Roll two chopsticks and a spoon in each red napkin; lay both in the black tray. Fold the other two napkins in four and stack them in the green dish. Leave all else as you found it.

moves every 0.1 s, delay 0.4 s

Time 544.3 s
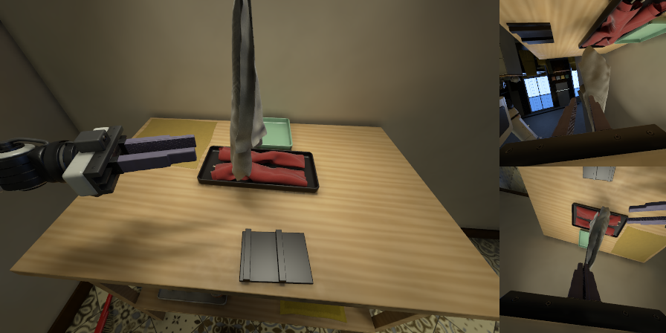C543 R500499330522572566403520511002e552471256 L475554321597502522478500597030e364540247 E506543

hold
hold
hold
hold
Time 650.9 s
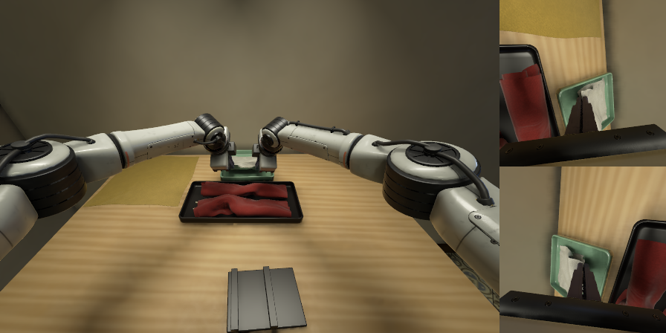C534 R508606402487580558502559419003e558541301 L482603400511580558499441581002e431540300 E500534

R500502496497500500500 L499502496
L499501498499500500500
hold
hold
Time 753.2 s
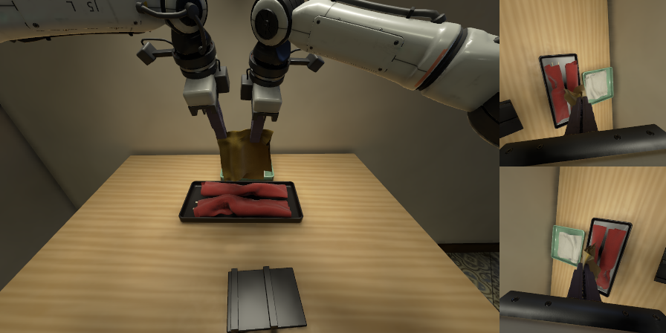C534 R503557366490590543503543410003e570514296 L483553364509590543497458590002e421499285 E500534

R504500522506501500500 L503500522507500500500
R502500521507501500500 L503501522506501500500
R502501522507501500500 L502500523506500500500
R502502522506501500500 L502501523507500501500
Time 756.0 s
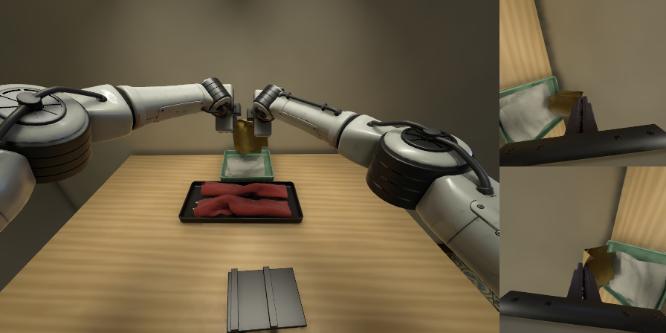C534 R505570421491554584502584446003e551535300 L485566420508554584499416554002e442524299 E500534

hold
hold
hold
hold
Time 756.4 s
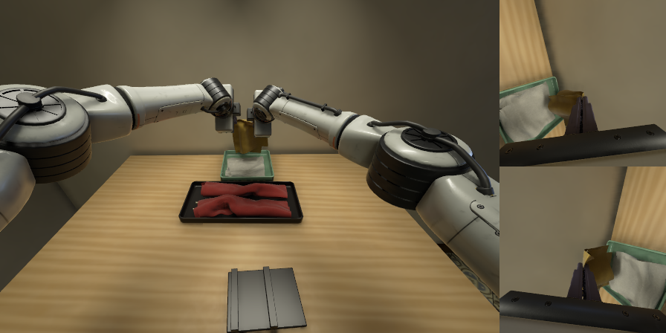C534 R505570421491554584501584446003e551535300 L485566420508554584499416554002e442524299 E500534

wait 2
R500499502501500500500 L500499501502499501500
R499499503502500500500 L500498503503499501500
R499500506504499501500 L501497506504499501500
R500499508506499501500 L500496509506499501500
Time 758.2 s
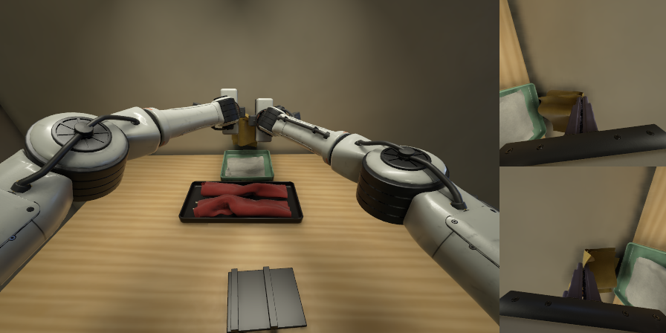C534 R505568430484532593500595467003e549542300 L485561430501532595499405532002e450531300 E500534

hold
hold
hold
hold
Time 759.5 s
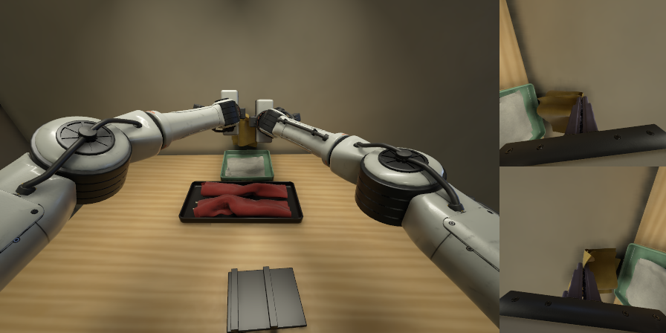C534 R505569431484531594501595468003e549543300 L485562430500531595499405531002e451533300 E500534

R501511498498500500500 L500511498
R501511498498500500500 L499511498498499500500
R500511497498500500500 L498512498497499500500
R500512497497500500500 L500511497497499500500
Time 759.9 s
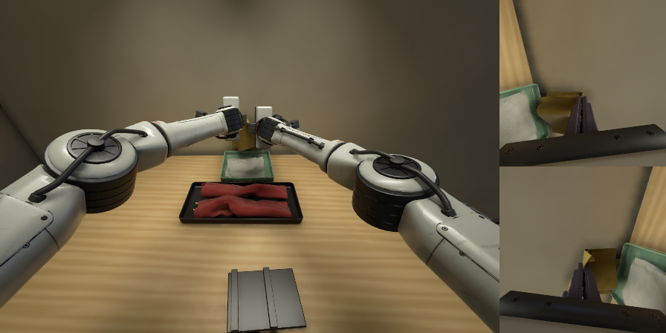C534 R505575430485532594500595468003e549546300 L485568430497532595500405532002e453538300 E500534

R501511497497500500500 L501511496497499500500
R500511495496500500500 L500510495497500500500
R500510494496500500500 L500510494496500500500
R500509494496500499500 L500509494496500500500
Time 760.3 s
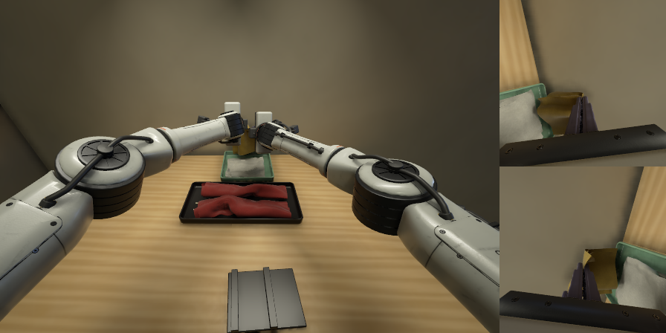C534 R505580429485534593501594465003e549547300 L485573429496535593499406535002e453539300 E500534

R500508494496500499500 L500508495496500500500
R500506496497501500500 L500506496497500500500
R500504498498500500500 L500504497498500500500
hold
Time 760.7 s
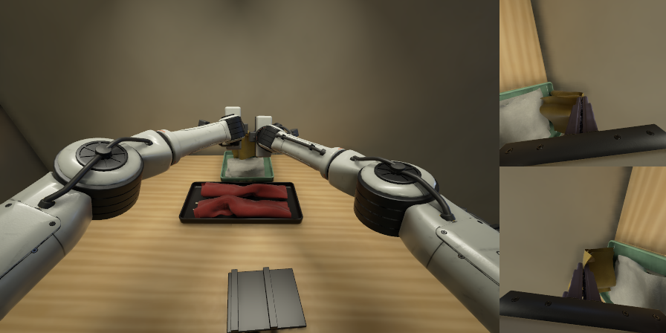C534 R505584427485540591501592460003e551548300 L485577426495540591499408540002e452539300 E500534

hold
hold
hold
hold
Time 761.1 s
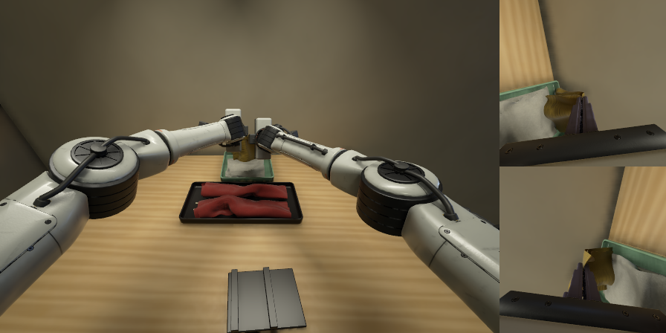C534 R505587425485543589501590456003e551548300 L485580425496544590499410544002e451539300 E500534

R500498500 L500499501
R500496501501500500500 L500497502501500500500
R500493503503500500500 L500494503503500500500
R501492504504500500500 L500492504504500500500
R500493505504500501500 L500492505505500500500
R500495506505501501500 L501494506505501500500
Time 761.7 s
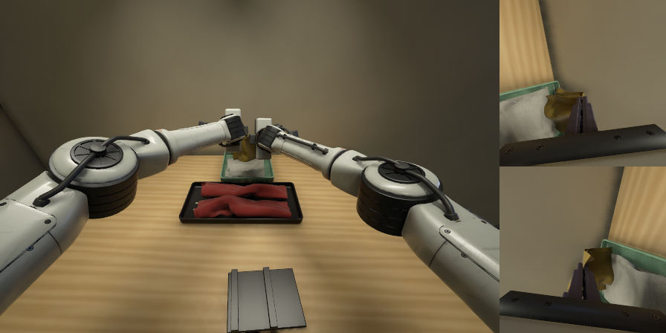C534 R505586425485543589501590457003e551547300 L485579425496544590499410544002e451539300 E500534

R500498507505501500500 L500498507505500500500
R500499507505500500500 L499499507505500500500
R501499506505500500500 L500500506505500500500
R500501505505500500500 L500501506505500500500
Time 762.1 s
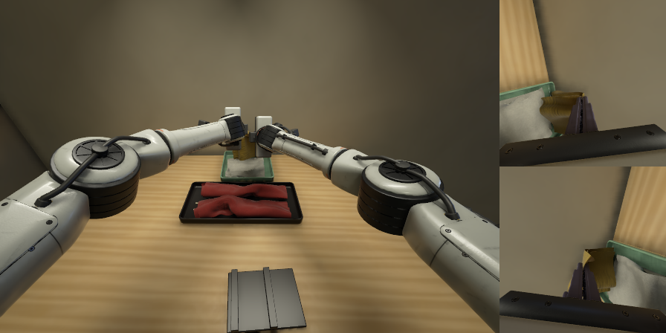C534 R505584427485539591501592461003e551547300 L485576427496539592499408539002e452539300 E500534

R500504505 L500504505504500500500
R500507503502500500500e484508496 L499507503
R500509500501500500500e494506498 L499509500
R501509499499500500500e498504499 L500510499
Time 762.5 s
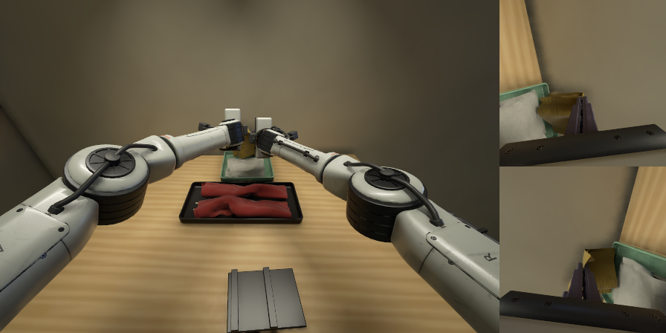C534 R505583430485531594500595469003e545551299 L485576430496531595499405531002e455543299 E500534

R500508497497500500500e505500500 L499508497498500500500
R500507495496500500500 L500507495496500500500
R501504494495500500500 L500504494495500500500
R501504494495500500500 L500505494495500500500
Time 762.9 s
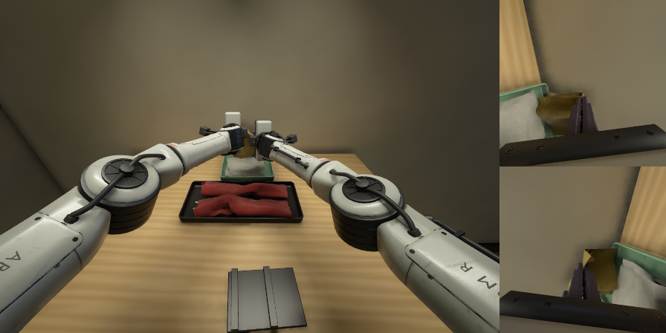C534 R505585431485528595500596471003e541552298 L485578431496529596499404529002e457545299 E500534

R500504494495500500500 L499504494495500500500
R500505494495500500500 L500504494495500499500
R501504494495500500500 L500504494495500499500
R500505493495500499500 L500505493495500500500
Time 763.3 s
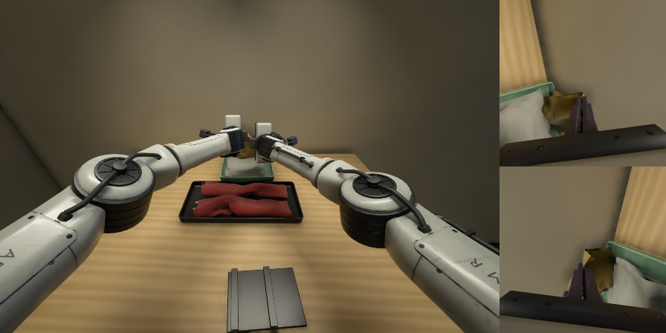C534 R505588429485534593500594466003e545551299 L485581429496534594499406534002e454545299 E500534

R500505493495500499500 L500504494495500500500
R500504494495500500500 L500504494495500500500
R500502496 L500503496496500500500
R499501498498500500500
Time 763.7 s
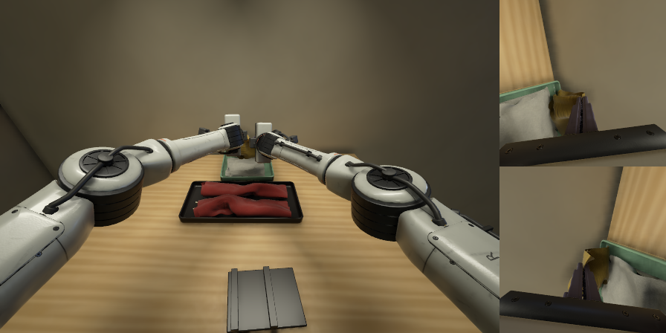C534 R505590426485541590500591458003e550549300 L485583426497541591499409541002e451542300 E500534

R500501499 L500501499
hold
hold
hold
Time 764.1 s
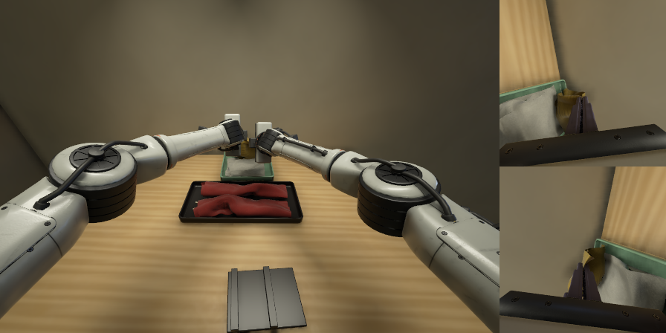C534 R505591424485546588501589454003e551548300 L485584424497547588499412547002e450541300 E500534

R500501499499500500500 L500501498499500500500
R500502497498500500500 L500502497498501500500
R500503495497500500500 L500504494497501500500
R501505493496500500500 L500506492496501499500
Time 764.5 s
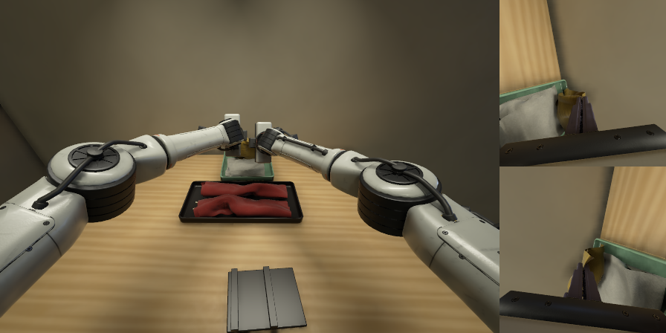C534 R505591424486547587501588453003e551548300 L485585424497547588499412547002e450541300 E500534

R501506492495500500500 L500507490495501499500e490499502
R501506492495500500500 L500508489494501499500e489501501
R500506491495500500500 L500508489494501499500
R500506491495500500500 L501508490494501500500
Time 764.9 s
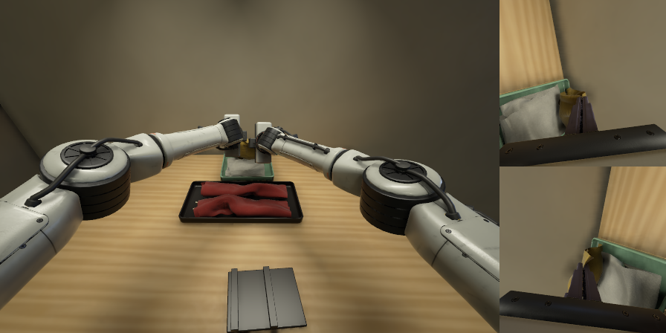C534 R505592422485550585501586450003e552547300 L486586422498550587499413550002e448540300 E500534

R500506491494500500500 L500507490494501500500
R500506491494500500500 L500507489495501499500
R500506491495500499500 L500508488495501499500
R500506490495500499500 L500509488494501499500
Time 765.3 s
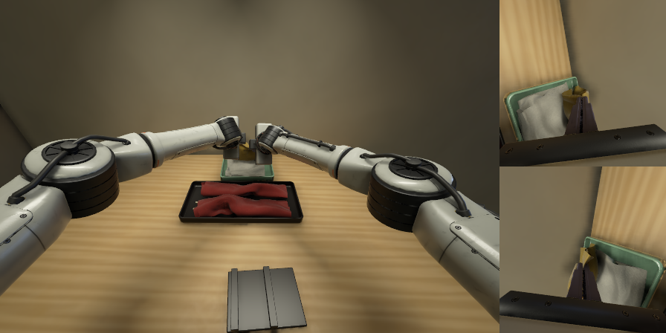C534 R505595418486557581501582443003e555546301 L485589417500558581499419558002e443540301 E500534

R501505490495500500500 L500508489494501499500
R501506490494500500500 L500508489495501499500
R501506491495500500500 L500508489495501499500
R499506492495500500500 L500508490495500500500
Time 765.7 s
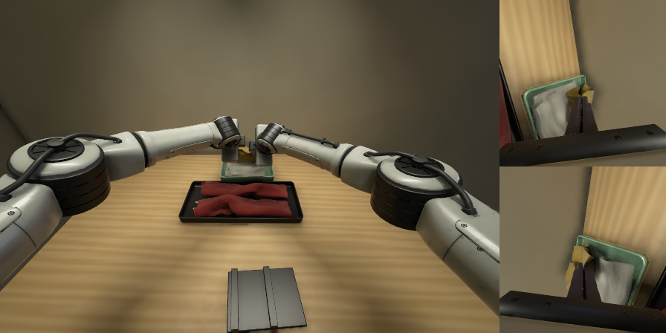C534 R505598414486563576501577436003e556545301 L486593412502564577499423564002e439539301 E500534

R500504494 L500506492496500500500
R500503496498500500500 L500504495
hold
R500500499
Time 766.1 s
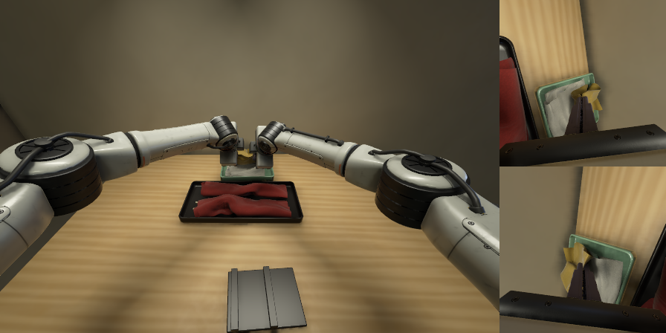C534 R506600410486569571501572430003e558545301 L485596407504570571499429570002e437539301 E500534

hold
hold
hold
hold
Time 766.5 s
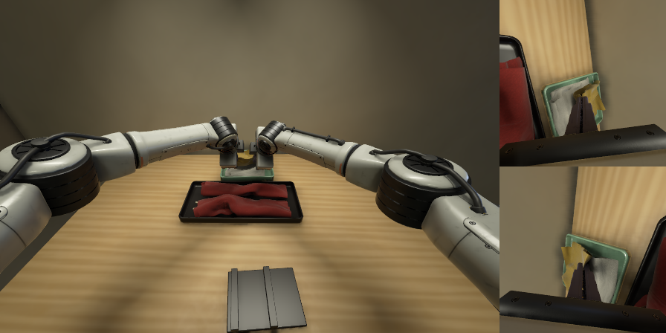C534 R506601409486570570501571429003e558545301 L485597406504571570499430571002e436539301 E500534

R500501499499500500500 L501501499499500500500
R500501498498500500500 L501502498498500500500
R500502497497500499500 L500504495497500500500
R500503496497500499500 L500505493497501500500
R499503494496500500500 L499506493496501499500
R500503494496500500500 L500507493496500499500
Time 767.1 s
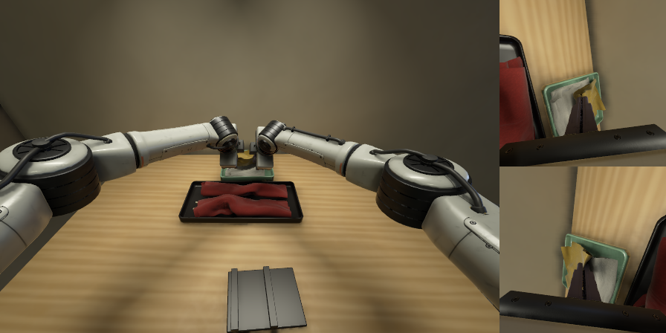C534 R506601409486571569501570428003e558545301 L486598406504572570499430572002e436539301 E500534

R501503494496500500500 L500507492496500500500
R501503494496500500500 L500506491496500500500
R501503494496500500500 L500505492495500500500
R500503493496500500500 L501506492495500500500
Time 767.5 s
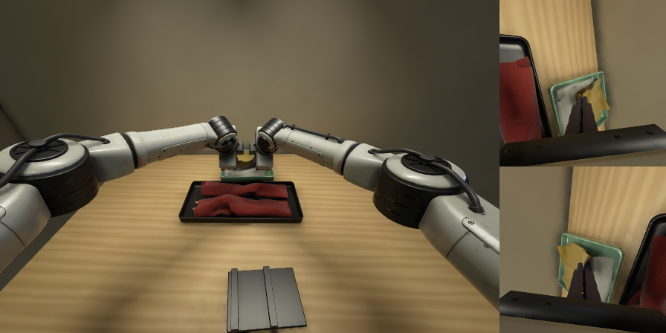C534 R506602407487575565502566425003e557545301 L486600403505575566499434575002e435539301 E500534

R500503494496500500500 L501506491496500500500
R500503494496500500500 L500504492497500500500
R499502495497500500500 L499503495497500500500
R500501497498500500500 L500502497
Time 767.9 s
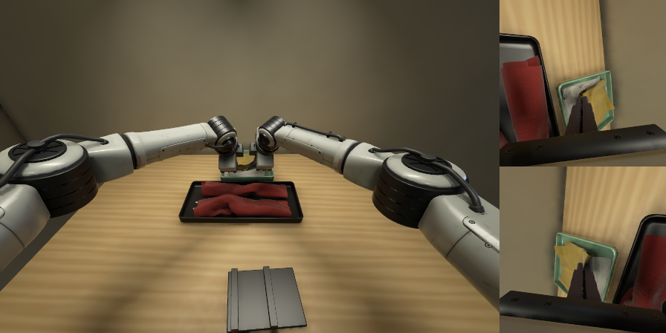C534 R506604404487578561502562421003e557545301 L486602399505579561499439579002e435540301 E500534

hold
L500500499
hold
L500500500
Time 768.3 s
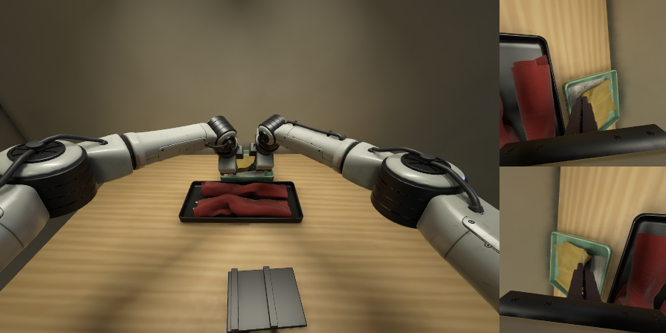C534 R506605402487581557502557418003e556545301 L486604396505582557499443582002e434540301 E500534

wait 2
R500499501501500500500 L500499502
R500498504502500500500 L500496505502500500500
R500496508505501500500 L500492509505500500500
R500494511507501500500 L499488514507500500500
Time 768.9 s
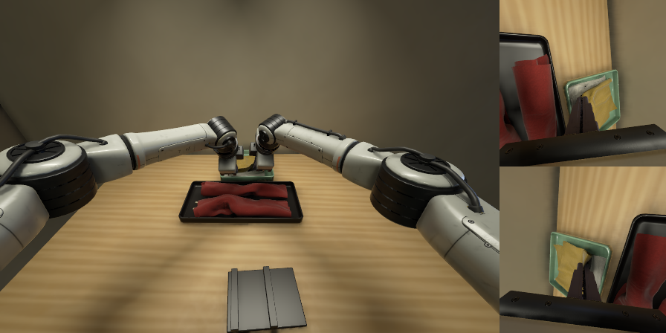C534 R506605402487581556502557418003e556545301 L486604396505582557499443582002e434540301 E500534

R500491513508500500500 L499486517508499500500
R500489514509500500500e501495501 L500485517509499501500
R500488515509500500500 L500484517509499501500
R499487515509500500500 L500483518509500501500
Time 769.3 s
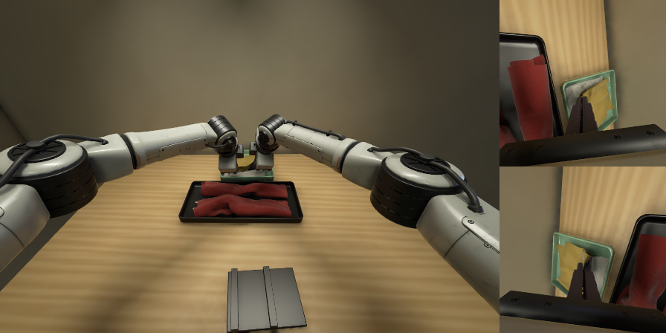C534 R506604404487578561501561421003e557545301 L486602399505579561499439579002e435539301 E500534

R499486515510499500500 L499483518509500501500
R499485515510499501500 L499483517508499501500
R500483514509500501500 L501483515508499500500
R500482513509500500500 L501482514508499500500
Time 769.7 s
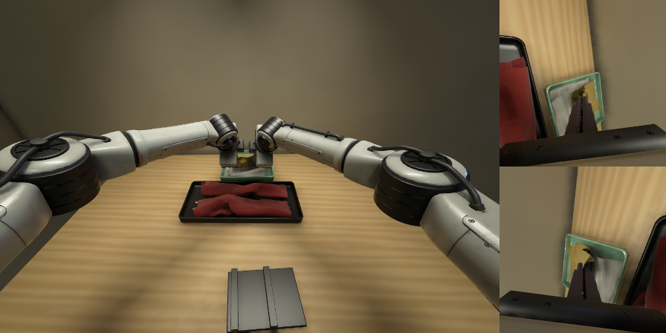C534 R506599410487570570501571430003e556544301 L486595407503571571498429571002e437539301 E500534

R500481511507500500500 L499481514507500501500
R500481509504500500500 L500480512506500501500
R500479508503500500500 L501480510505500500500
R499479506503500500500 L500479509503500500500
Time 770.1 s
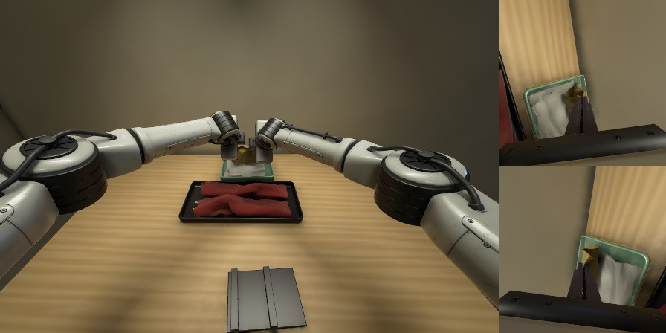C534 R505592416486559579501580440003e556543301 L485588414502562579498421562002e440538301 E500534

R499478504503500500500 L499478508503500500500
R500477502502500500500 L500477505503500500500
R500478500 L500478503
R500479498499500500500 L500478500501500500500e501486499
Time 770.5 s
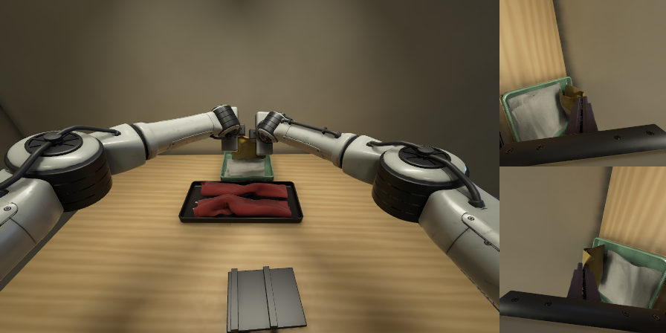C534 R505583420486554583501584446003e555541301 L485579419501555583499417555002e442536301 E500534

R500478495498500500500 L500478498500500500500
R500478493497500500500 L499478496498500499500
R500480491496500500500 L500479493496501499500
R501481489496500500500e506483498 L500480491496501500500
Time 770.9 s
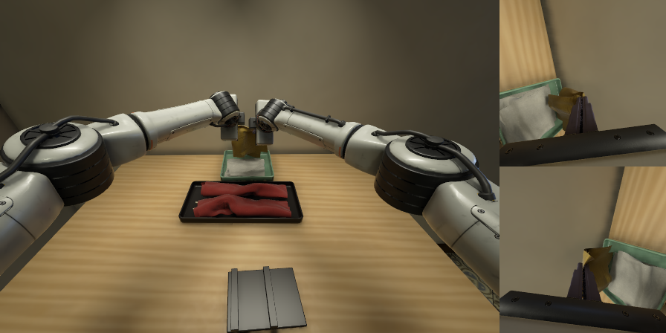C534 R505574421486552584501585447003e555536301 L485570421502553585499415553002e443532300 E500534

R501482487496500500500 L500481489496500500500
R501484486496500500500 L500482487496500499500
R499487484495500500500 L500484485495501499500
R500489482493500501500 L500487483494501500500
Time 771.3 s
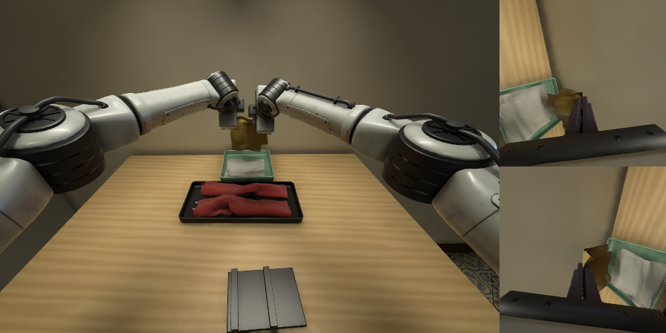C534 R505565417486556581501582443003e557530300 L485560418503556583499417556002e442526299 E500534

R500491480493499501500 L500490481494500500500
R501493479493499500500 L501491480493499500500
R501494478493500500500 L500493479492500500500
R500494478492500500500 L500494478493500500500
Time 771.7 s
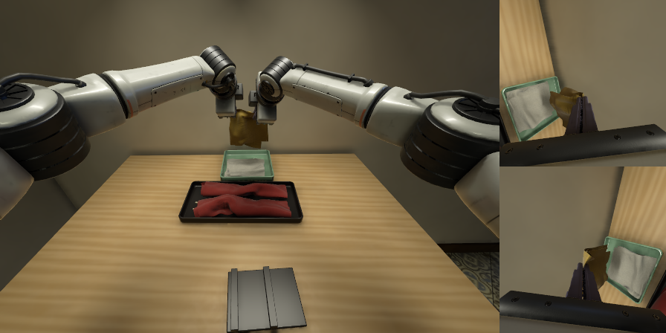C534 R505558411486562577501578438003e561525299 L485553412504561579499421561002e439521298 E500534

R500495478492499500500 L500494477493500500500
R500495477493499500500 L500494477492500500500
R501494477493500501500e508489496 L500495477492500500500
R501494478492500501500 L501495477493500500500
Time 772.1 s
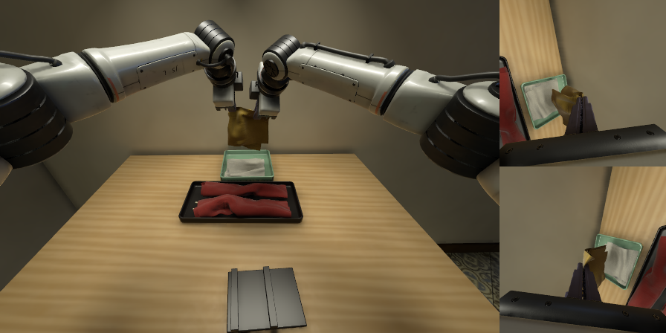C534 R505555402485569570501571430003e565521298 L485549403504569572499427569002e436516297 E500534

R500494478492500500500 L500494477493500500500
R499495477493499500500 L500495477492500500500
R500496478493499500500 L500495478492500500500
R501496478492500501500 L501495478493500500500
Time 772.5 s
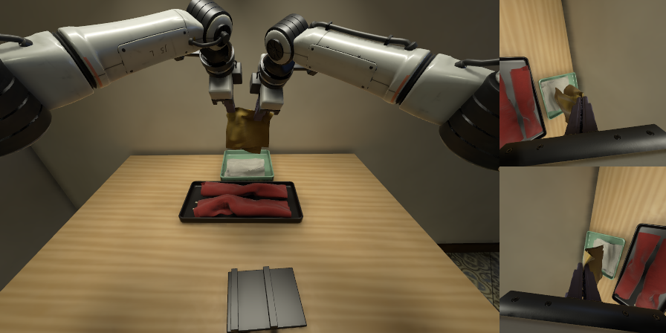C534 R506552392484576563501563423003e568517297 L486547393504576565498435576002e434513295 E500534

R500496478492500501500 L501495477492500500500
R500497478491499501500 L500495477491500500500
R500498478491499502500 L501496477491500501500
R500498478491499502500 L501497477491499501500
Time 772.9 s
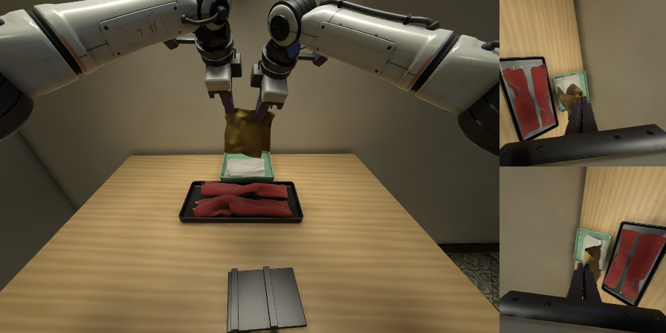C534 R506550382484583554502555416003e570514296 L486544383504583556498444583002e433510294 E500534

R500498478491499502500e504495497 L501497477490499501500
R500498478491499503500 L500496477490500501500
R500499478491499503500 L501496477490500501500
R500500478491499502500 L501497477491499501500
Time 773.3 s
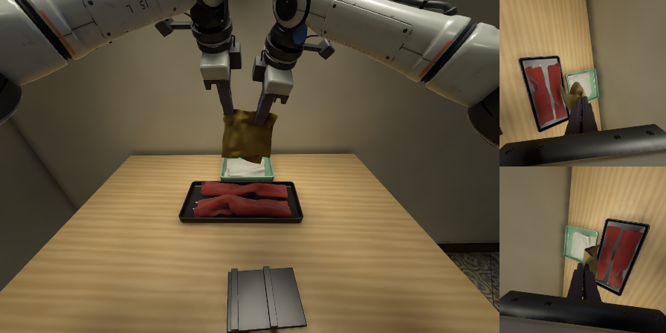C534 R506549372481588543501544410003e571513295 L486542373504589545499455589002e434507293 E500534

R500499479491499502500 L501497477491499501500
R500498478490499502500 L500497477490500501500
R500499478490500502500 L501497477490500501500
R500499479491500502500 L501497477491500501500
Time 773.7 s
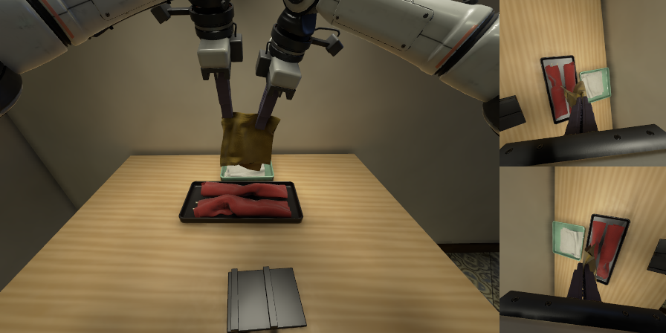C534 R506548363477592530501531405003e573513295 L487541363502595532498468595002e437505292 E500534

R500499479491499502500 L500496478491500501500
R500498479492499502500 L500497479491500500500
R500499484494499502500 L501498484493499500500e505494497
R500499490495499501500e502498499 L501499489495499501500e505494495
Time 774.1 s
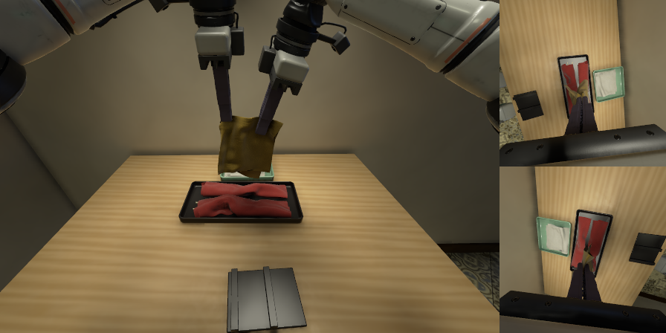C534 R506548353474595517501518402003e575513294 L487539353501598519498481598002e439504291 E500534

R500499495 L500499494497500501500e504497498
R500500498 Le500499499
hold
hold
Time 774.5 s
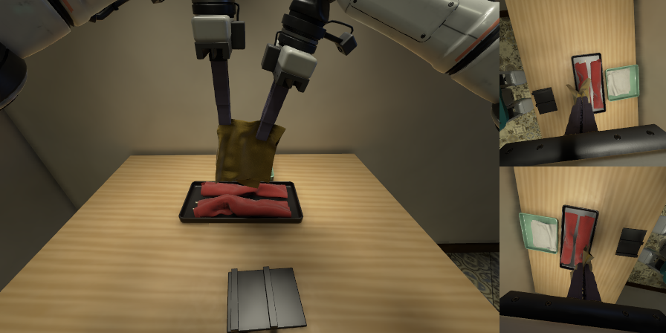C534 R506547346471595508502509400003e576514294 L487538346500600508498492600002e440502290 E500534

hold
hold
L500500500
hold
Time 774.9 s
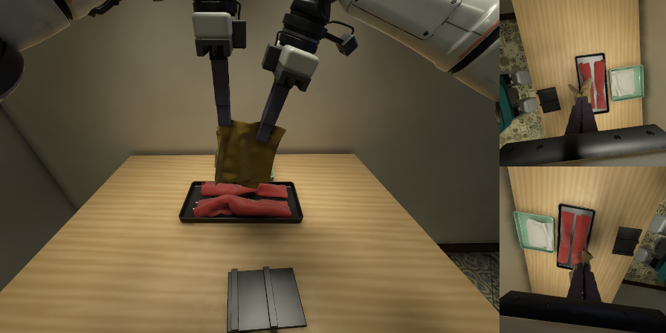C534 R506547345471596505502506400003e576513294 L487538344500600506498494600002e441501290 E500534

hold
hold
hold
hold
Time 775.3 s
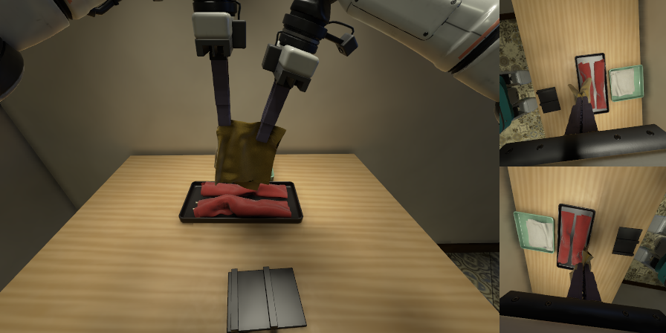C534 R506547345471596505502506400003e576513294 L487538344500600506498494600002e441501290 E500534

hold
L500500500500500500510
hold
hold
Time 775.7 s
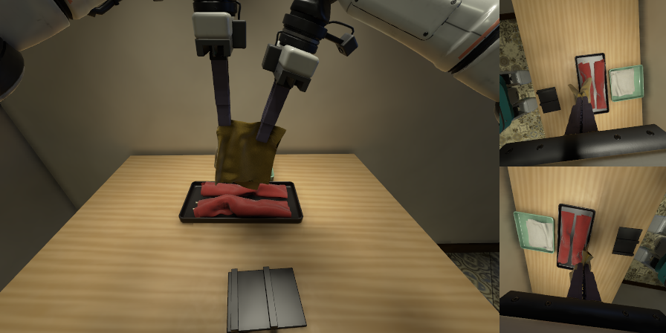C534 R506547345471596505502506400003e576513294 L487538344500600506498494600002e441501290 E500534

hold
L500500500500500500518
hold
L500500500500500500505
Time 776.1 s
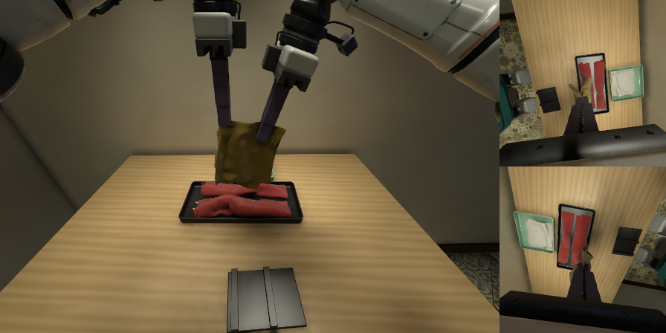C534 R506547345471596505502506400003e576513294 L487538344500600506498494600012e441501290 E500534

hold
hold
L499499500
L498497500
